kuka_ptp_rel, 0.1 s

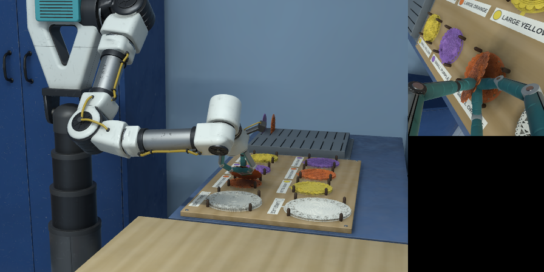R joints -39 -7 97 100 -91 97 -88, -10 -538 850, 75 0 -66, -66 0 -75, 0, tips 0 -6 199, 4 4 199, -4 4 199. Torso joints 386. Base. Camera -1578 -878 1300, 94 27 -22, 28 -96 0

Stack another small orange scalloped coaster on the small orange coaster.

PTP_REL {A1 0.20, A2 0.01, A3 -0.44, A4 -0.73, A5 -0.33, A6 -0.46, A7 -0.73}
SET_thumb({thumb_x 0.0, thumb_y -7.0, thumb_z 3.0})
SET_index({index_x 9.0, index_y 6.0, index_z 4.0})
SET_middle({middle_x -8.0, middle_y 6.0, middle_z 4.0})
